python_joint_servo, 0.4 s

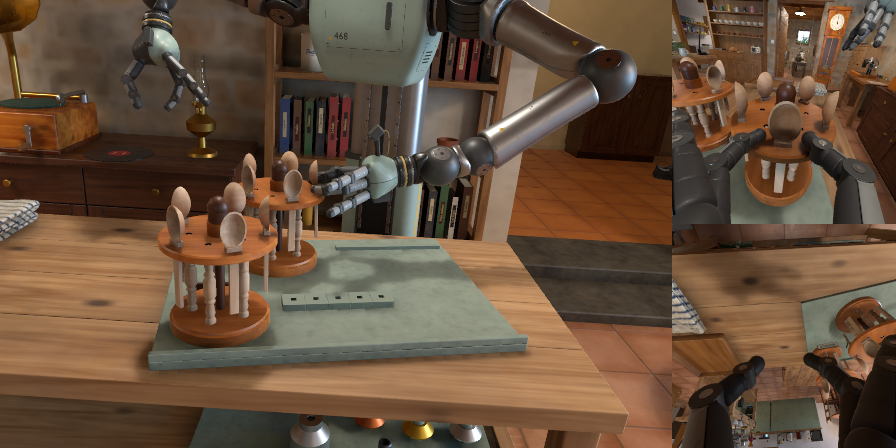R joints 128 70 -122 124 -63 1 30, 521 -296 282, 38 20 -90, -41 91 2, 44, tips 0 -32 144, 23 103 129, 0 30 147, -23 103 129. L joints 54 63 -103 115 22 7 146, 510 78 170, 53 -83 -16, -84 -54 1, 40, tips 0 30 145, 23 -100 131, 0 -28 147, -23 -99 132. Torso joints 827. Base. Camera 1376 484 451, -86 -36 -35, -41 91 6
right.servo_j([2.226, 1.222, -2.137, 2.168, -1.092, 0.013, 0.515])
right.gripper.move(0.044)
right.move_thumb(0.000, -0.032, 0.144)
right.move_index(0.023, 0.103, 0.129)
right.move_middle(0.000, 0.030, 0.147)
right.move_ring(-0.023, 0.103, 0.129)
left.servo_j([0.935, 1.096, -1.789, 2.007, 0.377, 0.119, 2.543])
left.gripper.move(0.040)
left.move_thumb(0.000, 0.030, 0.145)
left.move_index(0.023, -0.100, 0.131)
left.move_middle(0.000, -0.028, 0.147)
left.move_ring(-0.023, -0.099, 0.132)
torso.move(0.827)
base.move(0.000, 0.000, 0.000)

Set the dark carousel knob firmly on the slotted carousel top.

right.servo_j([2.209, 1.230, -2.138, 2.185, -1.068, -0.007, 0.508])
right.gripper.move(0.040)
right.move_thumb(0.000, -0.029, 0.145)
right.move_middle(0.000, 0.027, 0.147)
left.servo_j([0.932, 1.122, -1.790, 2.020, 0.377, 0.133, 2.540])
left.gripper.move(0.042)
left.move_index(0.023, -0.103, 0.129)
left.move_middle(0.000, -0.029, 0.147)
left.move_ring(-0.023, -0.101, 0.130)
